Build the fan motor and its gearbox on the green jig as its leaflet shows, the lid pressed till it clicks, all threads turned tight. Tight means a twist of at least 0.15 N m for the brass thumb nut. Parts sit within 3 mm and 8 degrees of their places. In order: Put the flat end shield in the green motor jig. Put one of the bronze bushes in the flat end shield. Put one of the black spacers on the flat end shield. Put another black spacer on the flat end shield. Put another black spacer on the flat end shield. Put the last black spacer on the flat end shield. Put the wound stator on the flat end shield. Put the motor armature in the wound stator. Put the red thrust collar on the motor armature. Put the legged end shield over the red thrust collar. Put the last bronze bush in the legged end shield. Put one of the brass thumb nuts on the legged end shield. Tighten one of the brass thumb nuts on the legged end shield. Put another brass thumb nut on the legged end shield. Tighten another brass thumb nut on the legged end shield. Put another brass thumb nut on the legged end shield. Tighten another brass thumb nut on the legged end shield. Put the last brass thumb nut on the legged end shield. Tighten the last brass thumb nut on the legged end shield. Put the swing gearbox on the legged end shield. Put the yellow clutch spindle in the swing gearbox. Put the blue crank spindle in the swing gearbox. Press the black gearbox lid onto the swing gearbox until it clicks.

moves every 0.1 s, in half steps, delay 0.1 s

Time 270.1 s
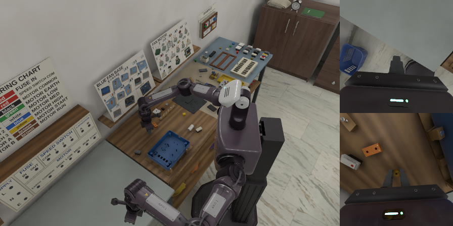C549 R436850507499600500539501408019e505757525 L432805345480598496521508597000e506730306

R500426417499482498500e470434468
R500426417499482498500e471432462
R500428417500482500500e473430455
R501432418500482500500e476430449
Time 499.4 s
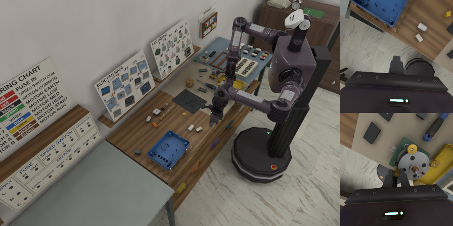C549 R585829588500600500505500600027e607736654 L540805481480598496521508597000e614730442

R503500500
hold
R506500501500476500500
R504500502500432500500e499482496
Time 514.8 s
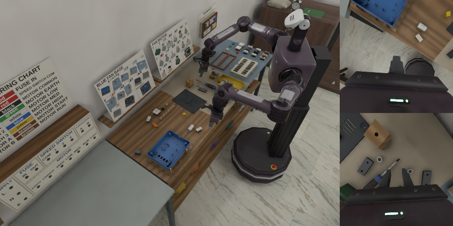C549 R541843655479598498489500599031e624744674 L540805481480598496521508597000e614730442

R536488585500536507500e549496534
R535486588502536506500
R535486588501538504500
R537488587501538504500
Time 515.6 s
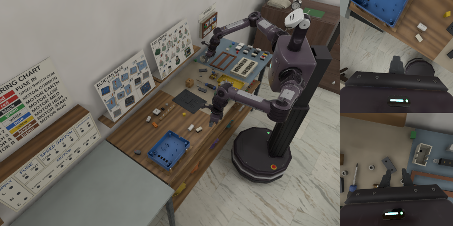C549 R557838693473595513545500589031e646745686 L540805481480598496521508597000e614729442

R513490587503534505500e500498500 Le496498505
R480498583503530505500e461500486
R456504566502520503500e434506473
R457514543501510502500
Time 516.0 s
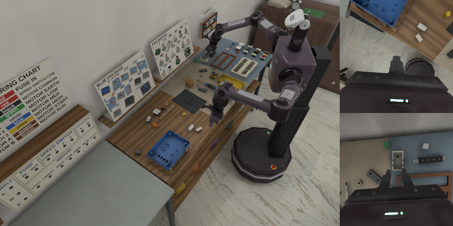C549 R558837710474594521563500578031e645745686 L540805481479598496521508597000e614729443

R470520524503504500500
R489520508
R502514499
R504506499
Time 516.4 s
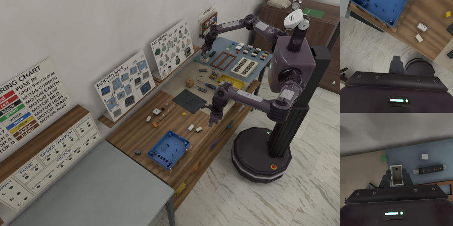C549 R551842717475594523567499574031e635748681 L539805481480598496521508597000e614729442

hold
hold
hold
hold
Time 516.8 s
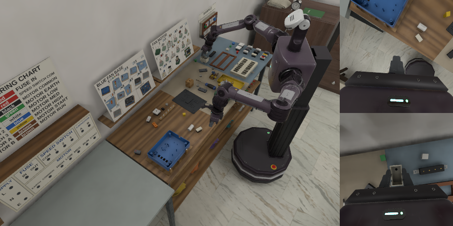C549 R551843717475594523567500574031e635748681 L540805481480598496521508597000e614729442

hold
R504496495
hold
hold
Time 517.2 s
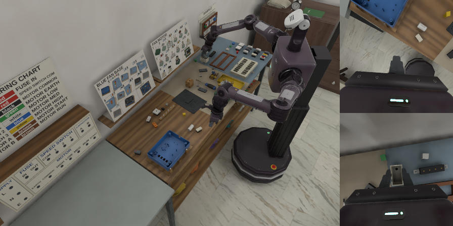C549 R551842716475594523567499574031e635748681 L540805481480598496521508597000e614729442

hold
R503512498498500501523
R503526498
R503536498
R500538497
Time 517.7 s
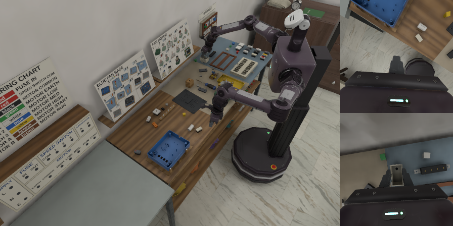C549 R551846716474594523567500574033e634750681 L540805481480598496521508597000e614729442

R502532499
R502534499
R500512500
R502500499
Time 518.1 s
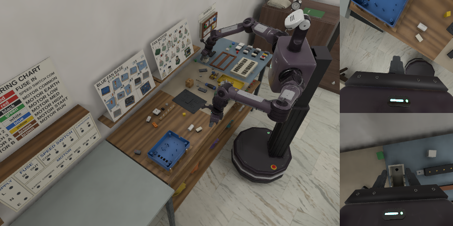C549 R551853716475594523567500574054e633753680 L539805481480598496521508597000e614729443

hold
hold
R503496498500500500460
R502498499500500500460
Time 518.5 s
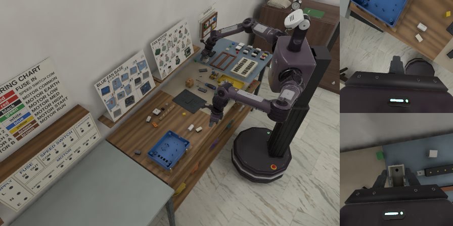C549 R551853716474594523567500574054e633753680 L540805481480598496521508597000e614729442

R502498499500500500460
R502498499500500500460
R503498498500500500490
R503498498500500500490
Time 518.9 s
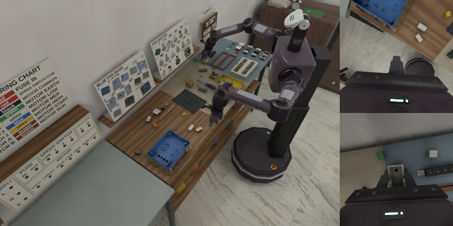C549 R551853716475594523567500574040e633753680 L540805481480598496521508597000e614729442

R502496499500500500490
R502484499
R507468495
R526452481500498500500
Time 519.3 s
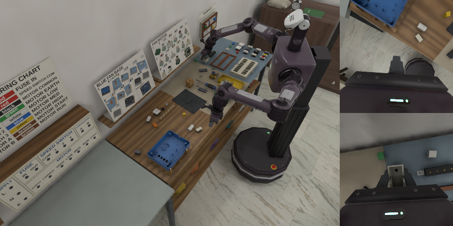C549 R551850716475594523567500574040e634752681 L540805481480598496521508597000e614729442

R546444465500494500500
R558444444500484500500e572468532 Le495498503
R558450427500476500500e572476525
R544460420500468500500e559488517
